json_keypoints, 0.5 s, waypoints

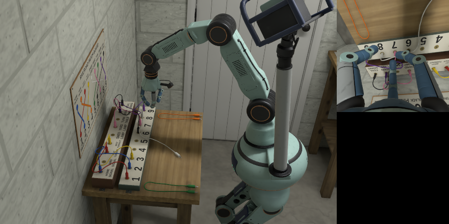R 465 -126 158, 0 0 -100, 62 79 0, 34, tips 0 -45 147, 13 8 146, -13 8 147. Base. Camera 253 1469 1239, 7 -82 -57, -100 -9 2
{"arm": {"points": [464.6, -125.8, 278.3, 448.0, -147.2, 158.3, 481.3, -104.6, 158.3], "thumb": [0.0, -44.8, 146.5], "index": [12.9, 7.9, 146.4], "middle": [-13.0, 7.7, 146.9]}, "base": [0.0, 0.0, 0.000]}

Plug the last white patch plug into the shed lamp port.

{"arm": {"points": [397.8, -45.6, 271.5, 369.4, -51.3, 151.9, 422.6, -42.0, 151.1], "thumb": [0.0, -45.1, 146.6], "index": [13.1, 8.3, 145.9], "middle": [-13.1, 7.7, 146.9]}, "base": [0.1, 0.0, 0.000]}
